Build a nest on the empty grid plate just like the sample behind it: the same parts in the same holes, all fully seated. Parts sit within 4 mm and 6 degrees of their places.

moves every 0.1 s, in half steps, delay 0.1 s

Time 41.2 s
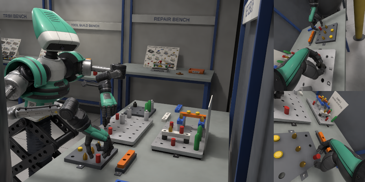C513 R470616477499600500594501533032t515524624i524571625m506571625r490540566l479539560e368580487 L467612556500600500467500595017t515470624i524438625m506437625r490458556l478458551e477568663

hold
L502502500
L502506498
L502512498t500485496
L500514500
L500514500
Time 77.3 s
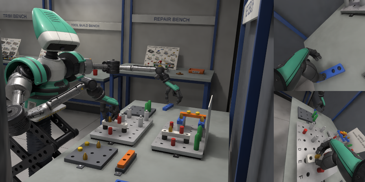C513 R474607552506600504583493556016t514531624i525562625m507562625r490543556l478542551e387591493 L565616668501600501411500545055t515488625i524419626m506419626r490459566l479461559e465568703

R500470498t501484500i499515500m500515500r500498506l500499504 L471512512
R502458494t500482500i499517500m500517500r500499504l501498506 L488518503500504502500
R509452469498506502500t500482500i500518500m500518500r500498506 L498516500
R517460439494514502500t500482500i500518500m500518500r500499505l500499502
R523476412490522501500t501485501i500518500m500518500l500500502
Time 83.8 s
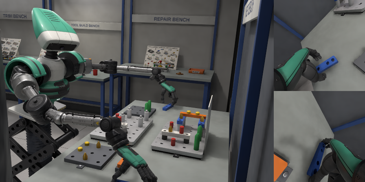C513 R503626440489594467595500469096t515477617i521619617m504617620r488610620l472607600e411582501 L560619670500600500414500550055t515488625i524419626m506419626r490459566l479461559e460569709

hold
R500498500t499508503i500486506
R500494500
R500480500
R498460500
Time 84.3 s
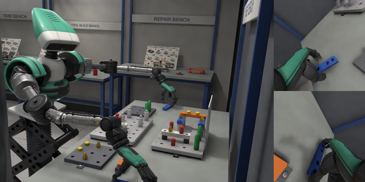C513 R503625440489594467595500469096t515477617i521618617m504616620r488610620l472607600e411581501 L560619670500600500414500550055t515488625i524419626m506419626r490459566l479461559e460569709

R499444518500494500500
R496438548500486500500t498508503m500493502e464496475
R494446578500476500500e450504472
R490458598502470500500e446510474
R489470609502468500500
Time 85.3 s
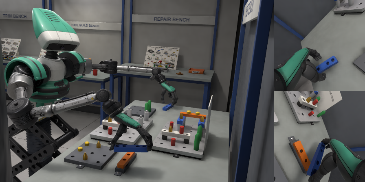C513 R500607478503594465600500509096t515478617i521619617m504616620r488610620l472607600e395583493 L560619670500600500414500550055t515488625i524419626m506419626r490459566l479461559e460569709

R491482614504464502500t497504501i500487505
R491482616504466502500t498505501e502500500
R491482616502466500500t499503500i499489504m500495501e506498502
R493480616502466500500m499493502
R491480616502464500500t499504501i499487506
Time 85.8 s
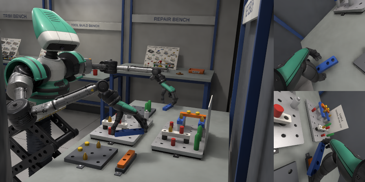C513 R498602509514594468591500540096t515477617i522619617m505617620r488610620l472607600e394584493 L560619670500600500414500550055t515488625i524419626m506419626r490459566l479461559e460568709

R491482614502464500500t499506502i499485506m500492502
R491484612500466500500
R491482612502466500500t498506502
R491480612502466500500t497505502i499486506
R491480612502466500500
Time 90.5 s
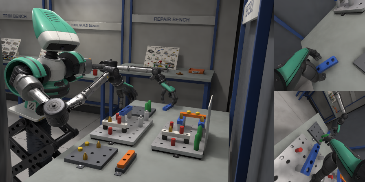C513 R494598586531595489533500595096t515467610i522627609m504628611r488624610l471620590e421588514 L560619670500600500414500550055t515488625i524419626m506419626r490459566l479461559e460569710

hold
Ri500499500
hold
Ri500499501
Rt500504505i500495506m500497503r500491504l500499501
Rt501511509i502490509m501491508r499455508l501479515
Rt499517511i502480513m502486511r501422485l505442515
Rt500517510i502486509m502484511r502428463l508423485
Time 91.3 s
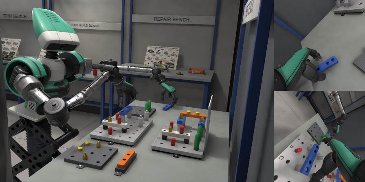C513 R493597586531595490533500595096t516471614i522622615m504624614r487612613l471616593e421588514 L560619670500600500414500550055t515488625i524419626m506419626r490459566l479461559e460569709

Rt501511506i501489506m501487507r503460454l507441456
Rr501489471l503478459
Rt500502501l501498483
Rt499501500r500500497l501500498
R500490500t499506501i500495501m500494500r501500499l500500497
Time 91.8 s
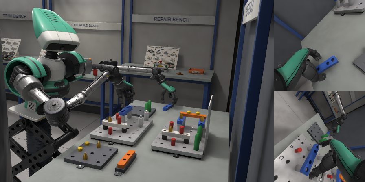C513 R493597586531595490533500595096t516488623i524606624m506606625r489540567l479539563e421588514 L560619670500600500414500550055t515488625i524419626m506419626r490459566l479461559e460569709

R500476500t499511501i500490501m500489500
R495472488500504502500t499516501i500488500m500488500r500500499l500500497
R489484465502508502500t500514500i500489500m500488500
R479500438506514504500t500512500i500489500m500488500
R469508411509520507500t500513500i500487500m500488500
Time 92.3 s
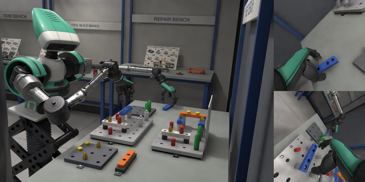C513 R493593583530595489535500594073t515504624i524592625m506593625r490540566l479539560e421586512 L560619670500600500414500550055t515488625i524419626m506419626r490459566l479461559e460569709

R464510397511524509500t500515500i500488500m500488500
R463508391511526511500t500512500i500488500m500488500
R461508391509526511500t500508500i500493500m500489500
R461508391509526511500t500502500i500497500m500498500l500500499
R461510391509524511500t500499500i500498500m500499500l501500500e409486455
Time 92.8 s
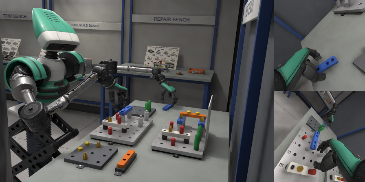C513 R483596556521598493555495584036t515522624i524573625m506573625r490540566l479539560e398589496 L560619670500600500414500550055t515488625i524419626m506419626r490459566l479461559e460569709

R463512391511524511500t500499500m500499500e409480461
R463512391509524509500t501507499i499496499m500495499r500500499l500500499
R464516395509524509500t500502500i500498500m500498500r500501500l499500500
R464520399509524511500t500503500i500498500m500499500r500500499l500500499
R466528403509524511500t500507498i500495499m500496499r500500498l501500498
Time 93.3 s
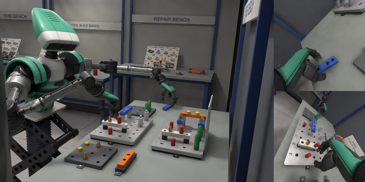C513 R474599532513599498570492571030t516526624i523570625m506570625r490540566l478539559e380584489 L560619670500600500414500550055t515488625i524419626m506419626r490459566l479461559e460569709

R469536409507522509500t500499500i500499500m500499500r500500501l501500500
R472546420507518507500i500501500r500500501
R477556436506514504500i500503501m500502501
R483566459504510504500l500500501
R492562479
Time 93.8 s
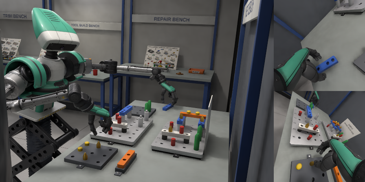C513 R467609510507600503581493558030t515525624i524569625m506569625r490540566l479539559e364578487 L560619670500600500414500550055t515488625i524419626m506419626r490459566l479461559e460569709

R497546492t500499500
R500526498
R500512500
R500504502
hold
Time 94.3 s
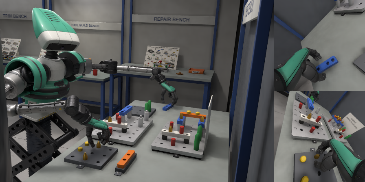C513 R466619508505600504583493556031t515524624i524570626m506570625r490540566l479539560e362578487 L560619670500600500414500550055t515488625i524419626m506419626r490459566l479461559e460569709

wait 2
R500504502t500505500i500494500m500494500
R500508502t500511500i500488500m500489500
R500510502t500511500i500488500m500488500
Rt500509500i500493499m500495499
Rt500499500i500498499
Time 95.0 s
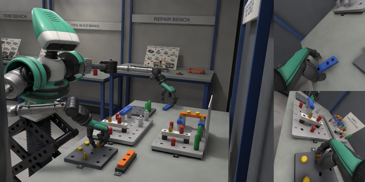C513 R466620508506600504583493556013t515532624i524560626m506561626r490540566l479539560e362579487 L560619670500600500414500550055t515488625i524419626m506419626r490459566l479461559e460569709

Rt500505498i499497499m500497498r500500499l500500499
Rt501511496i499494498m500493497r500500497l501500497
R500502500t502516495i498492498m500492497
Ri499492497r500500497l501501497
R500500500m499492497r500500497l501500497
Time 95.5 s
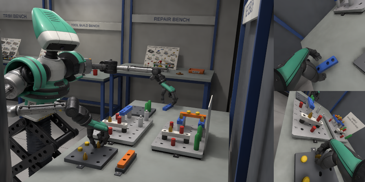C513 R466620508505600504583494556010t515533624i524558625m506559625r490540564l479539557e362579487 L560619670500600500414500550055t515488625i524419626m506419626r490459566l479461559e460569709

R500490500t501515495l500500498
R500478500r500500497l500500498
R500460500
R502448504r500501497l500501498
R510438527
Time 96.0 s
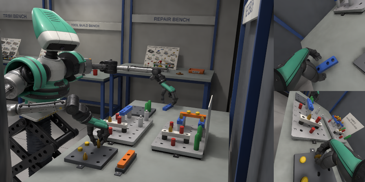C513 R466617508505600504583493556009t515534624i524557625m506559625r490540560l479539554e362578487 L560619670500600500414500550055t515488625i524419626m506419626r490459566l479461559e460569709

R518436552
R528444578r500501498l500501498e552520502
R533454593
R536464603
R536470605r499501499l500501500
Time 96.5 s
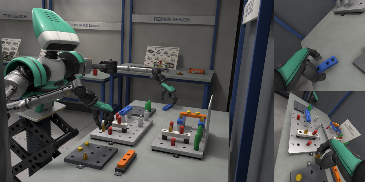C513 R471603522505600504583493556009t515534624i524557625m506559625r490541557l478541551e372581487 L560619670500600500414500550055t515488625i524419626m506419626r490459566l479461559e460569709

R536472607
R536474607
R536474605
R536474605
R536472605
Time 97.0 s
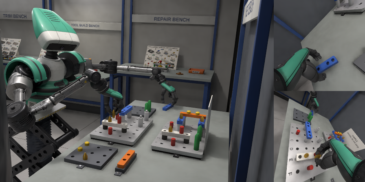C513 R480596548505600504583494556009t515534624i524557625m506559625r490542556l478542551e394588494 L560619670500600501414500550055t515488625i524419626m506419626r490459566l479461559e460569709

R536474605
R532480599
R529486591
R523500568
R516514547
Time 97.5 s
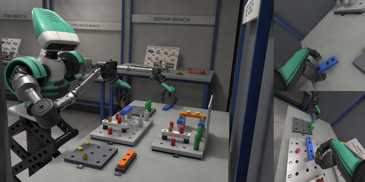C513 R489591576505600504583494556009t515534624i524557625m506559625r490542556l478542551e417587508 L560619670500600500414500550055t515488625i524419626m506419626r490459566l479461559e460569709

R508526523500500498500
R501528508
R498518500
hold
hold
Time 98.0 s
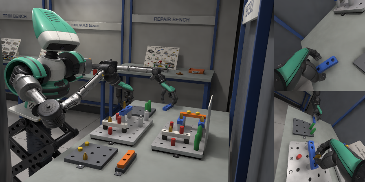C513 R490596580506600504583493556009t515534624i524557625m506559625r490542556l478542551e417589510 L560619670500600500414500550055t515488625i524419626m506419626r490459566l479461559e460569709

hold
R500502500 L500508500t500494500i500506500m501506500
R500506500 L500518498t500489500i500511500m501512500
R500512500 L500526498t500488500i500512500m500513500
R500514500 L500526498t500489500i500513500m500512500
R498514500 L500520500t500491500i500507500
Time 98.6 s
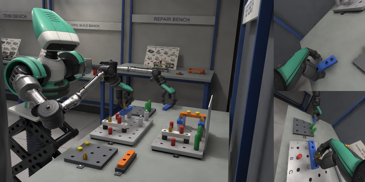C513 R490597580506600504583493556009t515534624i524557625m506559625r490542556l478542551e417590510 L560622670500600500414500550035t515479625i524428626m507429626r490459566l479461559e460570709

R498514500 Lt500496499i500505499m500504499
R498512500 L498502500t501497499i499503499m500503499
R500510500 Lt501491497i499506498m499505497r500500498l500500498
R500506500 Lt502484496i499508498m499508497r500500497
Lt502482495i499509498l501500497
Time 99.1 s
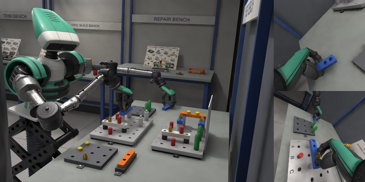C513 R490601580506600504583493556009t515534624i524557625m506559625r490542556l478542551e415592509 L560625670500600500414500550024t515474624i524435625m506435625r490459565l479461558e460571709

Lm500508497r500500497
Lr500500497l501499498
Ll500500498
Lr499500497l500500498
hold
Lt501484496r500499497l500499498
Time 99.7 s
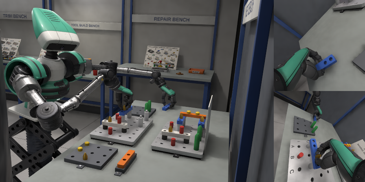C513 R490601580506600504583493556009t515534624i524558625m506559625r490542556l478542551e415592509 L560625670500600500414500550023t515474624i524436626m506436625r490460559l479460554e460571709

hold
R500500500t501508498i499496499m500496499 L500488500
R500498500t500499500i500499500m500499500 L500468500t501485496i499508498m500507498r500499498l500499498
Ri500501500m500501500 L493446483
R500498500t500499500i500502500m500502500 L477436456500498500500t502486497i499507498
R498496500t500499500i500503500m500503500 L464440429500496500500t502487497r499499499e493478509
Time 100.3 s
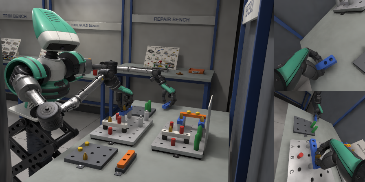C513 R490601580506600504583493556012t515532624i525558625m506560625r490542556l478542551e415591509 L559619669500600500413500550023t514474624i524436626m507435626r490458557l478459551e460569709

R498494500t500498500i500503500m500503500 L455452412500494500500m499507497e496480506
R500492500t500491500i500509500m500508500r500500503l501498502 L451464404500494500500t501488497i498506498m499506498e502484498
R500490500t500493500r500499503l500499503 L448472398500494500500r500499500e509490491
R500480500i499507500r500498507l501498506 L448476396500494502500i499506498m500505498e513492483
R498462498t500498500m501502500r500500504l500500504 L448478396e518492477
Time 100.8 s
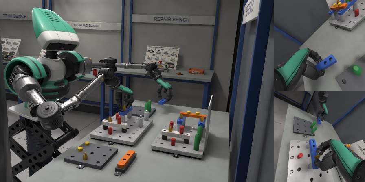C513 R490599580506600504583493556027t515526624i524567625m506568625r490542558l478541553e416591510 L549608648501600501411500546023t515474624i523436625m506436626r490457556l478459551e460565710

R493452481500498500500r500500503l500500502e505472488 L448476396498496500500t501487496m500506497
R484458455500496502500r500500502l500500502e484476473 L448476398500494500500
R474472424500494500500r500500502 L448476398500494500500t501486496i499507498
R466494401500492500500r500500502 L448476398500494502500t502484496i499508498m499507498
R461512391500492500500r500500502l501500501 L448478398500494502500t502483496
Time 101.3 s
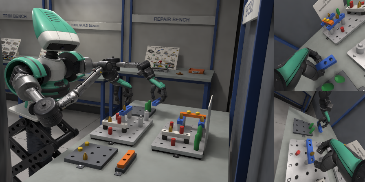C513 R488590572506600504581493558031t515524624i524570625m507570626r490541564l478540558e413586505 L537603622500600500409500542023t515474624i524436625m507436625r490457556l478459551e465563702

R461518389500492502500 L448476398500494500500m499508498
R461520389500492502500r500499501 L448476398500494500500m500508497
R461522389500492502500l500499501 L448476398500494500500e528482422
R461524391500492500500 L450478400500496500500t502485496e524480420
R461524391500492500500 L451484406500496500500e518482423
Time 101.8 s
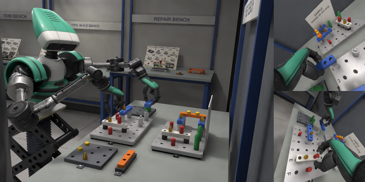C513 R477595542505600504577493564031t515524624i524570625m507570626r490540566l479539559e387586491 L523597594500600500407500536023t515473624i524435626m506435626r490457556l478459551e474560682

R461522391500492500500 L460494423500496500500t501486497m500507497
R463520391500492502500 L471508441
R463522391500492502500 L483522467500498500500i498507498
R463522391500492502500 L491528485t501486497m499506498
R461524391500490500500 L498524498t501487497i499506498
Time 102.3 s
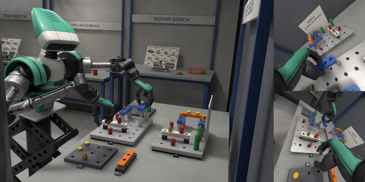C513 R469600517505600505572493569031t515524624i524570625m507570626r490540566l478539560e373582488 L515597579500600501406500534023t515474624i524436625m507436625r490457556l478459551e476559671

R461524391500490500500
R462528395500492500500e476480496 Lt501488497m500505498
R466534401498494502500
R470544417498494502500
R479554440
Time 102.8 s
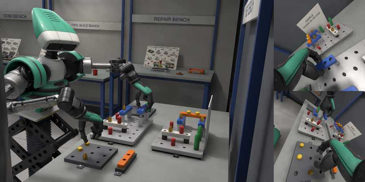C513 R460607490505600505567493574031t515524624i524570625m507570626r490540566l478539560e365577486 L515600578500600500406500534023t515474624i524436625m506436626r490457556l478459551e476561671

R487554465500496500500
R493542485 Lt501487497m500506498
R498526498
R500512502
R500504502
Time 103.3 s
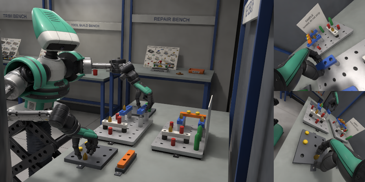C513 R457618481505600506565493576031t515524624i524570625m507570626r490540566l478539560e364580487 L515601578500600500406500534023t514474624i524436625m507436626r490457556l478459551e476561671

R500500500
hold
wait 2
R498504502t500505500i500495500m500494500 L502500498500498500500
R498508500t500510500i500489500m500488500 L504502494
R498508500t500511500i500488500m500488500 L504504494
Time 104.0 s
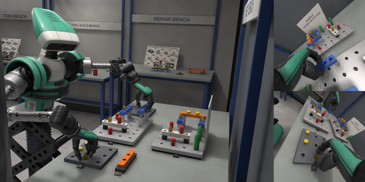C513 R457619482504600505565493576026t515526624i524568625m507567626r490540566l478539560e364580487 L515601578500600500406500533023t514474624i524436625m507436626r490457556l478459551e476561671

R500506500t500509500i500495500m500494499 L502506498502500498500
Rt500501500i500498500m500499499 L500510500
Rt500504498i499497499m499496498l501500499 L500514500500500500500
Rt501510496i499493498m499492497r500500497l501500497 L500516500
R500502500t502516495i499491497m499490496 L500514500
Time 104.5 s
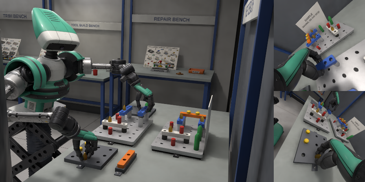C513 R456620481504600505565493576012t515532624i524560626m506559625r490540566l479539559e364580487 L516603578500600501406500533023t514474624i524436625m507435626r490457556l478459551e476562670

Rt502515495i499492497m500492497r500500497l501500497 L500512500
Rt502516495i498492497m500492497r500500497l501501497 L500510500
L500506500
Rr500500497l500500498
Rr500501497l500500498
hold
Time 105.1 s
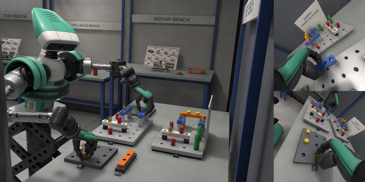C513 R457620481504600505565493576010t515534624i523559625m506558625r490540561l479540554e364580487 L516606578500600501406500533023t514474624i524436625m507436626r490457556l478459551e476563670

hold
R500490500r500501498l500501499 Lt501494499i500503500m500503499
R500478500 L500500500t501500500i500501500m500501500
R500464500 L500498500t500501500i500499500m500499500
R500460502r500501499l500501499 Lt500501500i500498500m500498500
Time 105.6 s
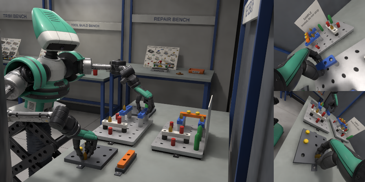C513 R457619481504600505565493576010t515533624i523559625m506557625r490541557l479540552e364580487 L516606578500600501406500533024t514475625i524435626m507435626r490457556l478459551e476563670

R509466515500502500500 L498496500t500502500i500497500m500497500
R521478534500504500500 L498494500t500502500i500497500m500497500
R537482559500504500500t501516495r499501499 L500490500t500504500i500495500m500494500r500502503l500500502
R550480578500506500500 L500486502t500502500r500503504l500501503
R559478591500508500500 L500476502r500502507l501502506
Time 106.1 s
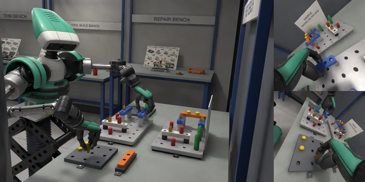C513 R460612487504600505567493574010t515533624i523559625m506557625r490542556l478541551e366580487 L516605577500600501406500533032t514478625i524431626m507431626r490457557l478459551e476563670

R561478595500508500500 L500470504t501500500i499498500
R561476595500508498500e554518508 L502476520500506500500r500500504l500500503e498486520
R561476595500508498500e557516511 L507488543500514500500r500500502l500500502e494492548
R561476595500508500500e563514515 L512494571500522500500r500500502l500500502e488500577
R561476597500508500500 L517496590500528500500r500500502e478506595
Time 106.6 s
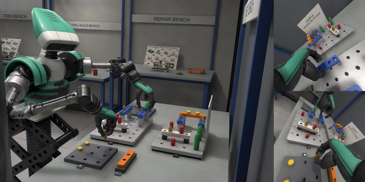C513 R475606510505600505572493570010t515533624i523559625m506557625r490543556l478542551e379585489 L516600581500600501407500537037t515479625i523427626m507427626r490460564l478460558e476560674

R561476597500508498500 L518496604500530500500
R559478595498508498500 L518498608500532500500
R561476593498508498500 L518496608500534502500
R561476593500508500500 L520498608500534502500
R561478593500508500500 L520496606500532502500
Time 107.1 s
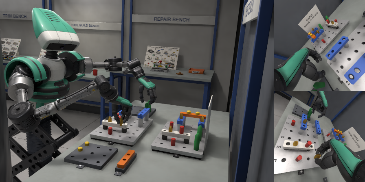C513 R490601534505600504576494565010t515533624i523559625m506557625r490543556l478542551e397588496 L520599606501600501420500560037t515479625i523427626m507427626r490460566l478460559e468562698

R559478595500508498500 L518502606500532500500
R559478595500508498500 L518508600500530500500
R559476593500508498500 L515518591500528500500e460500545
R555478587500508498500 L513534567500522500500
R550482576500506498500t500516495 L508544545500514500500
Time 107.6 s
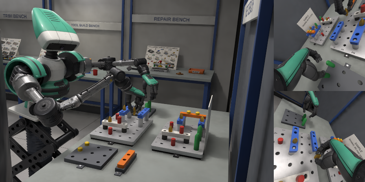C513 R505595558505600504580494559010t515533624i523559625m506557625r490543556l478542551e417586508 L524600631500600500438500579037t515479625i523427626m507427626r490460566l478460559e456564714

R538490557500504498500 L502544520
R525496538500504498500 L500532506500502500500
R513510519
R504518506 L498506500
R500516498500500500500
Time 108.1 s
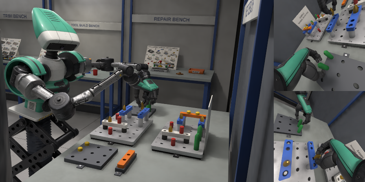C513 R514594572505600504583493556010t515534624i523559625m506557625r490543556l478542551e426584518 L525609637500600500444500583037t515479625i523427626m507427626r490460566l478460559e453565717

R498506498 L500500500
Rt500515495m499493497
hold
hold
R500504498 L500504500t500494500i500507500m499507500
R502508498 L500508500t500488500i500512500m499512500
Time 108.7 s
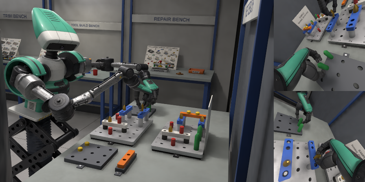C513 R514596572505600504583493556009t514534624i523559625m506558625r490543556l478542551e426585518 L526609637500600500444500583036t515479625i523428626m507427626r490460566l478460559e453566717

R502512498 L500508500t500488500i500512500m500512500
R502512500 Lt500495499i500503499m500503499
R500514500 L500500500t501490497i500505498m500505497r500500498l501500498
R500514500 Lt501484494i499507497m499507496r500500497
R500512500 Lt501484495m500508497l501500497
